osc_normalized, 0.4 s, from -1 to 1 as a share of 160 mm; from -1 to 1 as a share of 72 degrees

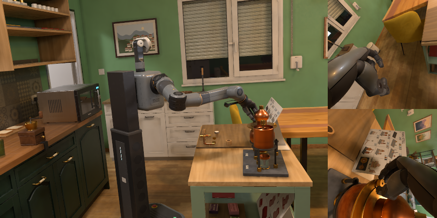R 377 -646 1005, 15 -45 -88, 94 33 -1, 19, tips 17 30 123, 25 65 124, 6 65 124, -13 40 66. L 521 351 1057, 0 0 -100, -100 9 0, 17, tips 17 -23 108, 26 -69 109, 6 -44 75, -13 -40 66. Base. Camera -1166 -1654 1464, 63 75 -20, 75 -65 -8

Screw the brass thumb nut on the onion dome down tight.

[0.016, 0.003, 0.009, -0.021, -0.002, -0.503, 0.98, 0.009, 0.105, -0.055, -0.006, -0.054, -0.018, 0.000, -0.052, -0.022, 0.000, 0.000, -0.022, 0.000, 0.000, 0.000, 0.000, 0.000, 0.000, 0.65, 0.000, 0.000, 0.000, 0.000, 0.000, 0.000, 0.000, 0.000, 0.000, 0.000, 0.000, 0.000, 0.000, 0.000, 0.000]
